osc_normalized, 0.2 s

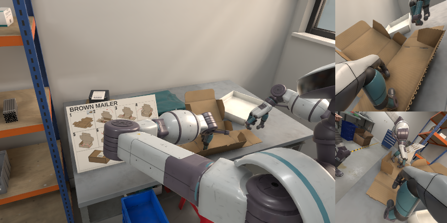R 724 -392 43, 0 13 -99, 1 99 13, 24, tips 24 27 133, 25 89 135, 9 54 93. L 718 -73 3, 1 -2 -100, -86 51 -2, 24, tips 24 -28 133, 25 -89 135, 9 -54 92. Base. Camera -126 542 800, 79 -35 -51, -38 -92 6

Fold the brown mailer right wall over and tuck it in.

[0.001, -0.005, -0.020, 0.000, 0.000, 0.000, 0.60, 0.000, 0.000, 0.000, 0.000, 0.000, 0.000, 0.000, 0.000, 0.000, 0.000, 0.000, 0.000, 0.000, 0.000, 0.000, 0.54, 0.000, 0.006, 0.000, 0.000, 0.000, 0.000, 0.000, 0.000, 0.000, 0.000, 0.000, 0.000]
